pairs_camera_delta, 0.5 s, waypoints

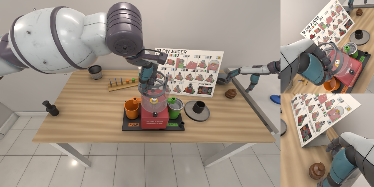R 626 -55 771, -2 67 74, -64 -57 51, 95, tips 21 0 153, 34 115 155, 9 116 155. L 23 -29 489, -7 75 65, -47 55 -69, 4, tips 21 -44 153, 34 -68 154, 8 -68 154. Base. Head 0 48. Camera 641, 0 -67 -74

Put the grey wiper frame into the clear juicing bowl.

R: position x=+0 y=-1 z=-1 rotation rx=+0.1 ry=+0.0 rz=+0.0 grip=+1 thumb thumb_x=+0 thumb_y=+0 thumb_z=+0 index index_x=+0 index_y=+0 index_z=+0 middle middle_x=+0 middle_y=+0 middle_z=+0 | L: position x=+20 y=+4 z=+6 rotation rx=+0.2 ry=+1.4 rz=+0.7 grip=-4 thumb thumb_x=+1 thumb_y=-10 thumb_z=-3 index index_x=-1 index_y=+6 index_z=-2 middle middle_x=+0 middle_y=+5 middle_z=-2 | base forward=+0 left=+0 turn_left=+0.0 | head pan=+0.0 tilt=-0.1
